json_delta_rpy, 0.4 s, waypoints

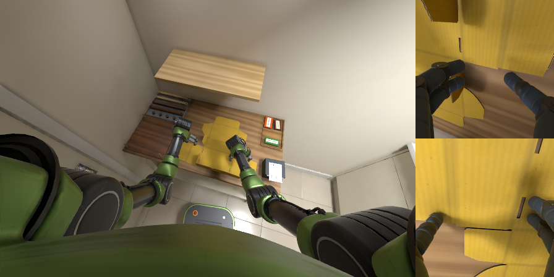R 492 -153 18, 0 1 -100, -2 100 1, 106, tips 0 -62 145, 12 61 146, -12 61 146. L 543 187 87, 5 -34 -94, 19 93 -32, 49, tips 0 33 146, 12 -32 146, -12 -33 146. Base. Head 8 61. Camera 94 11 981, 48 7 -87, 14 -99 0

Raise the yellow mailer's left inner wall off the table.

{"right": {"position": {"x": -1.9, "y": 0.0, "z": -11.1}, "rotation": {"roll": 0.0, "pitch": 0.1, "yaw": 0.5}, "grip": 0.82, "thumb": {"thumb_x": 0.0, "thumb_y": 1.3, "thumb_z": 0.7}, "index": {"index_x": 0.0, "index_y": -0.9, "index_z": 0.9}, "middle": {"middle_x": 0.0, "middle_y": -1.1, "middle_z": 0.4}}, "left": {"position": {"x": -48.1, "y": 66.3, "z": -41.0}, "rotation": {"roll": 5.7, "pitch": 4.7, "yaw": 0.3}, "grip": 0.38, "thumb": {"thumb_x": 0.0, "thumb_y": -0.1, "thumb_z": 0.1}, "index": {"index_x": 0.0, "index_y": -0.6, "index_z": -0.1}, "middle": {"middle_x": 0.0, "middle_y": 0.1, "middle_z": 0.5}}, "base": {"forward": 0.0, "left": -0.1, "turn_left": 0.0}}
